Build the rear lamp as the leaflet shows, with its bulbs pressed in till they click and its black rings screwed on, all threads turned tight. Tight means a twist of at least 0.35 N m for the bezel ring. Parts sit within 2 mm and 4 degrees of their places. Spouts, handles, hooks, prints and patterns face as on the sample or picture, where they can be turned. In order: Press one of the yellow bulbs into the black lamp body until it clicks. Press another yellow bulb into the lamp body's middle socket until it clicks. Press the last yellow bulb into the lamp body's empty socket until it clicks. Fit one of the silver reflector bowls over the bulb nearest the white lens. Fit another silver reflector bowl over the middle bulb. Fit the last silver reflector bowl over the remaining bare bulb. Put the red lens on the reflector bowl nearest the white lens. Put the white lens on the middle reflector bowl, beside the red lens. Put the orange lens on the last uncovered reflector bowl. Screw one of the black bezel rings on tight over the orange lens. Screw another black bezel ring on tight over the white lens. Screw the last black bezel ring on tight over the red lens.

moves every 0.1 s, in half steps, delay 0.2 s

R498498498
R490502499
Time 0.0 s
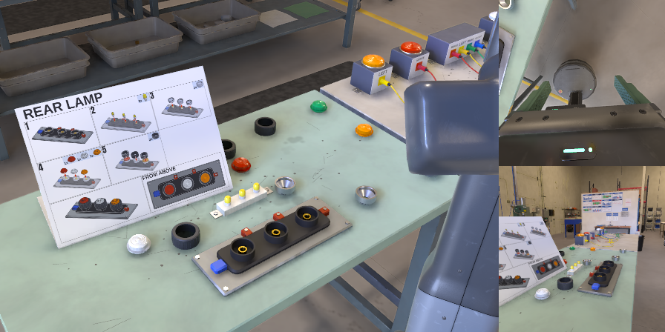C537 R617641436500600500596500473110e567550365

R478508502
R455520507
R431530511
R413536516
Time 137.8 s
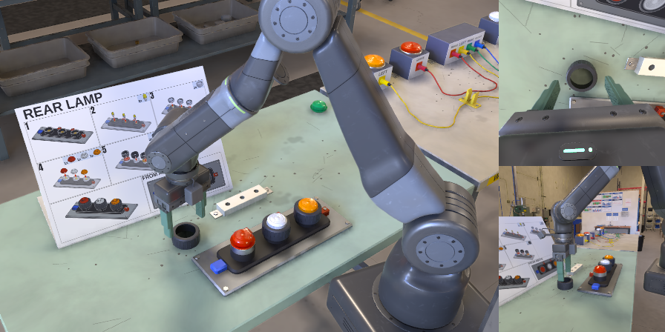C537 R468700463500600500554500584078e518569433

R501498499500400500500
R501498499500400500500
R503498500500400500500
R503500500500400500500
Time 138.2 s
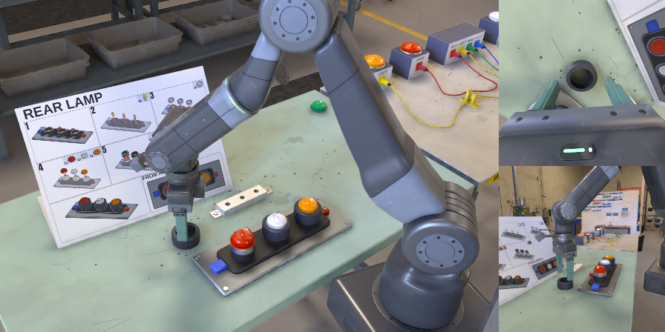C537 R468700463500600500483500599078e518569433

R503500500500404500500
R501498499500418500500
R501498501500438500500
R501498501500466500500
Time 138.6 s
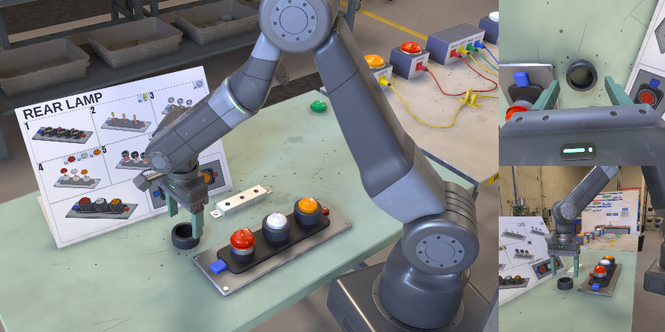C537 R468701463500600500423500563078e518569433

hold
hold
hold
hold
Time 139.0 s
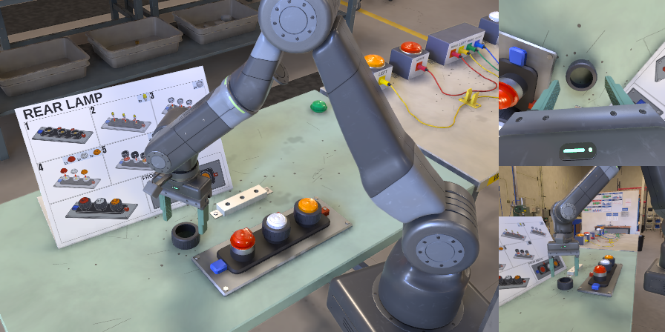C537 R468701463500600500411500545078e518569433

R503498497
hold
hold
R503498500
hold
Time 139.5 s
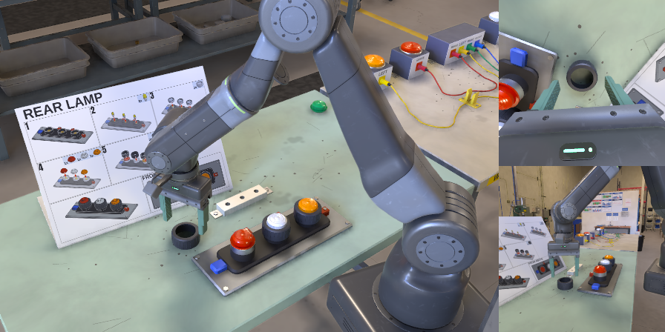C537 R468700463500600500411500546078e518569433

hold
R503516500
R503534500
R503542500
R501536501
R503522500
hold
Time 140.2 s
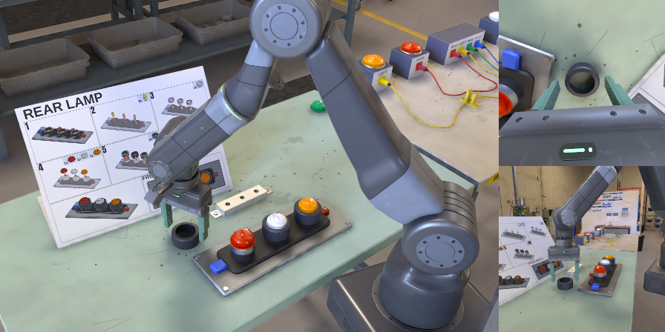C537 R469707463501600500411501546078e513573434

hold
hold
R501498499500498500479
hold
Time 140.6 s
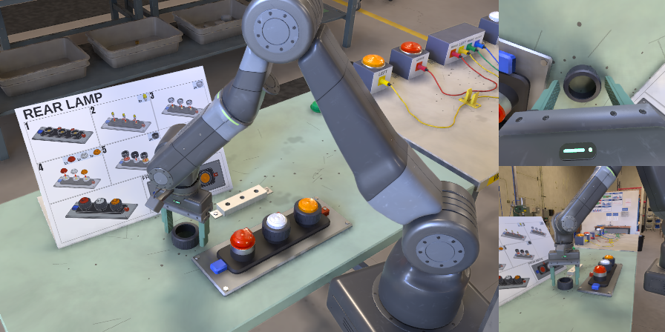C537 R469709463500600500411500546078e512574434

hold
hold
hold
R501498501500500500495
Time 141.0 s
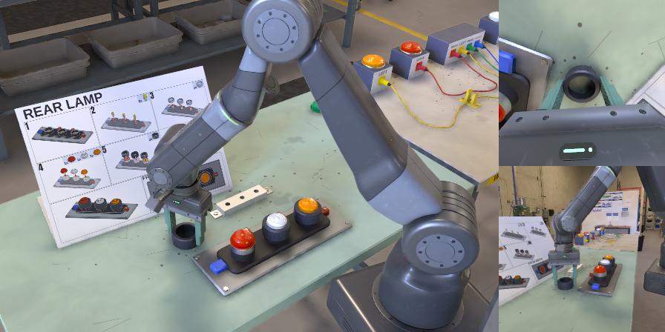C537 R469709463500600500411500545060e512574434

R501498501500500500495
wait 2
R503484500
R504468498
R511440494501494501500
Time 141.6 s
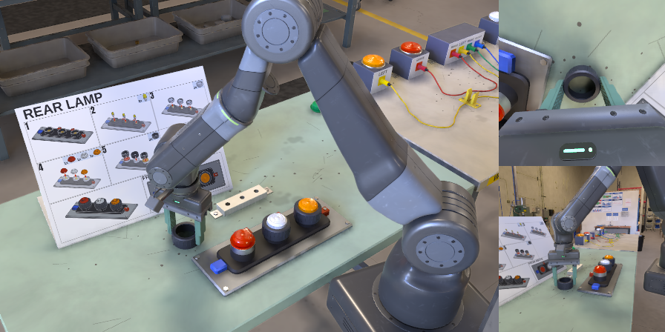C537 R468709463501600500411501545060e513573434

R521420489500488500500
R536420484500478500500
R549436479500468500500
R553454475500464500500
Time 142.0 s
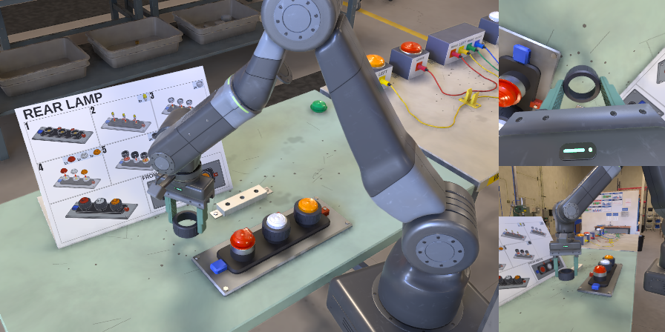C537 R471696461500600500408500539060e524564431

R553468475500464500500
R553478475499462499500
R554482476499462499500
R554488476500464500500
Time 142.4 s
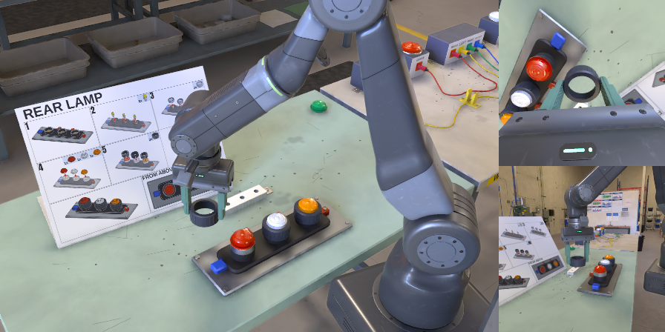C537 R482687456500600501401500513060e536557427

R554492476500464500500
R553500478500466500500
R547508481500468500500
R532518486500478500500
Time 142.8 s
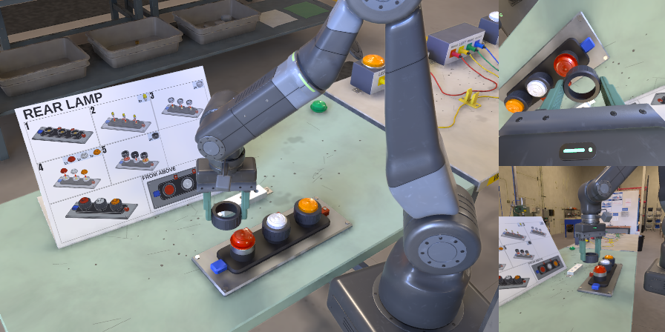C537 R493685451500600500401500486060e545553423

R518522492499488499500
R508516497
hold
hold
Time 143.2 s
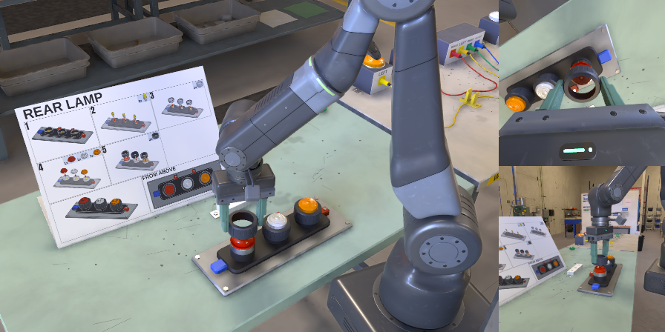C537 R499688449501600500404501472060e545554423

hold
R501512501
R501526501501500501500
R500530500
R501528499
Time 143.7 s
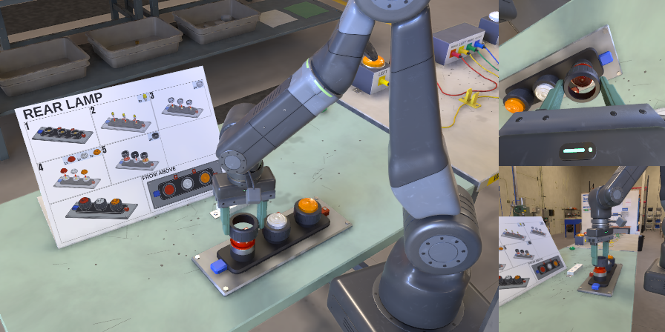C537 R499691449501600500404501472060e542555424

R503526500
R501524501
R501520501
R503518500
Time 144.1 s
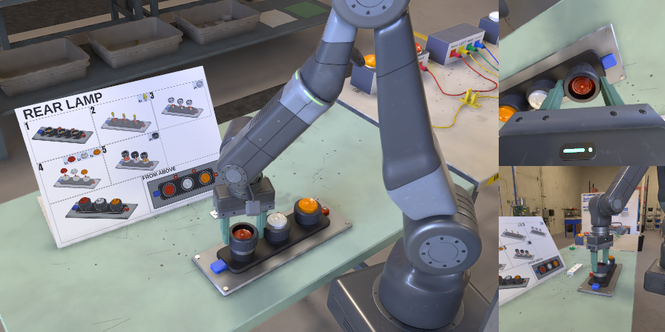C537 R499697448500600501404500472060e536557425

R503510500
R501502501499500501504
hold
hold
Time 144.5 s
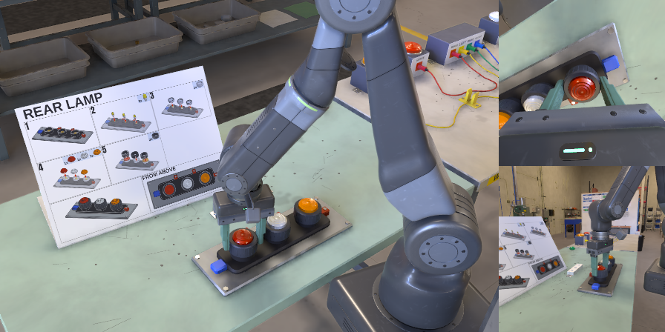C537 R499699448500600501404500472060e534558425

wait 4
R501502501499524501500
R501502501499554501500
R501502501499582501500
R501502501499600501500
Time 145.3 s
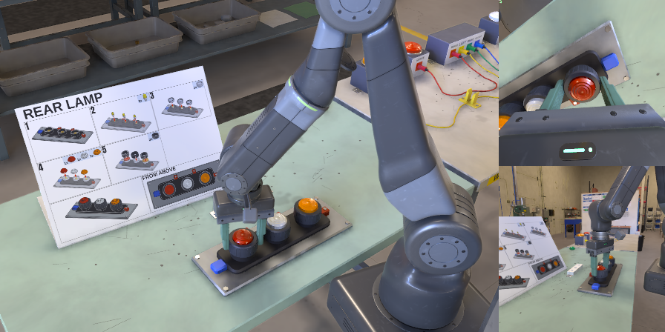C537 R499700448500600501400500490060e534558425

R501502501499608501500
R501502501499610501500
R501502501500612503500
R501502501500612503500
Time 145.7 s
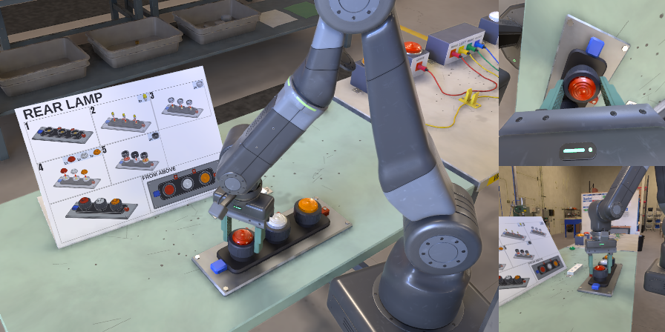C537 R499700448501600500421500561060e534558425

R501502501500612503500
R501502501501612501500
R501502501501612501500
R501502501501612501500
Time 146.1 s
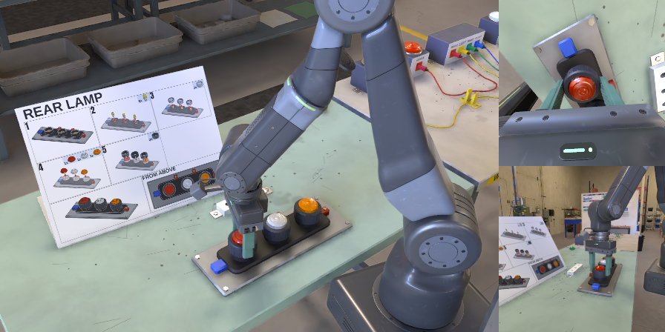C537 R499700448501600500490500600060e534559425

R501502501501612501500
R501502501501612501500
R501502501501612501500
R501502501501612501500
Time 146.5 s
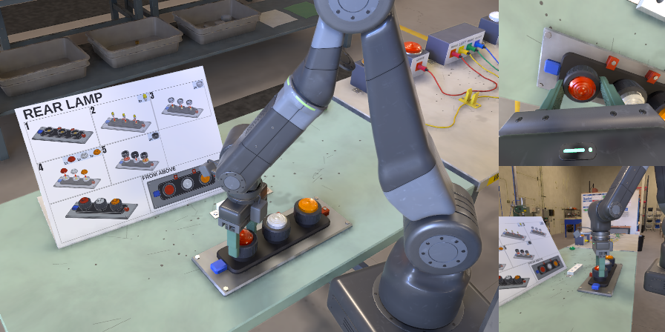C537 R499700448500600499566500575060e534559425

R501502501503610500500
R501502501501610499500
R501502501501612499500
R501502501501612499500
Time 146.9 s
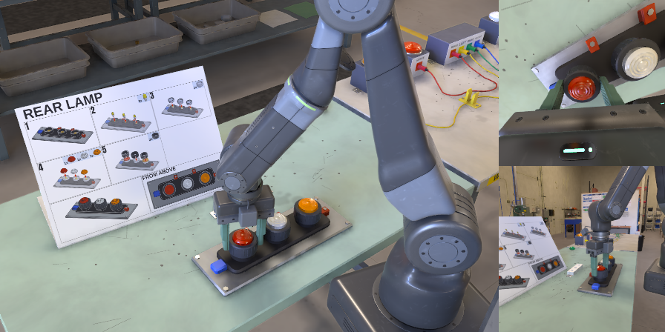C537 R499700448500600499600500504060e534559425

R501502501501612499500
R501502501501610499500
R501502501500610500500
R501500501500608500500
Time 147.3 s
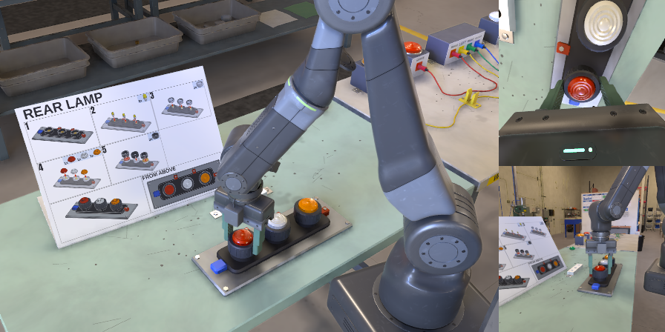C537 R499700448499600500571500430060e534559425

R501500501500592500500
R501500501500568500500
R501500501500538500500
hold
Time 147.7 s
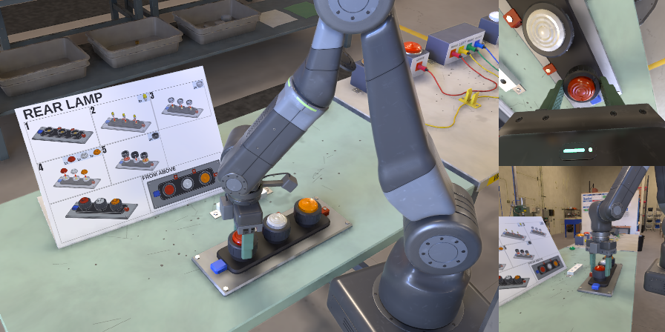C537 R499700448500600500513500401060e534559425

hold
hold
R501500501500500500511
hold
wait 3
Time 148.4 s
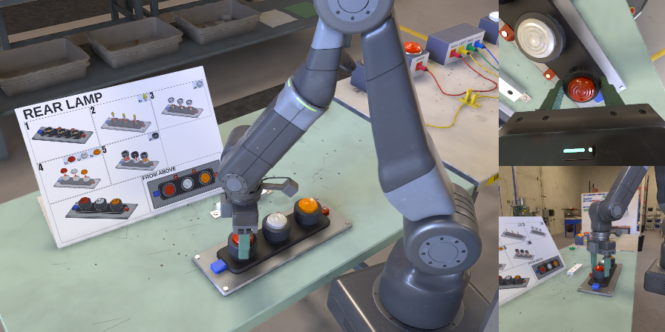C537 R499700448500600500507500400060e533559425

hold
hold
hold
R503500500500474500500
R503500500500446500500
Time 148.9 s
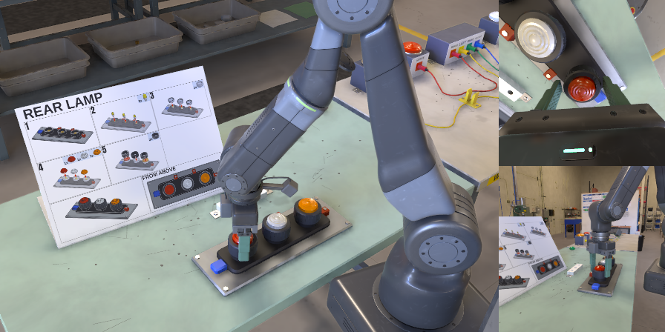C537 R499700449500600500507500400071e533559425

R503500500500420500500
R503498500500402500500
R503498500500392500500
R500498500500390500500
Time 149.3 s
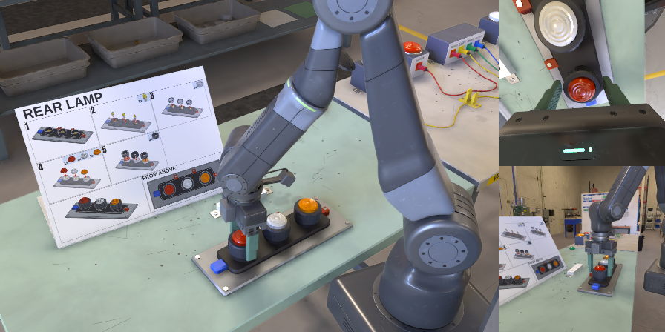C537 R499700448500600500558500418071e533559425

R500500500500390500500
R503500500500390500500
R503498500500390500500
R501498501500390500500
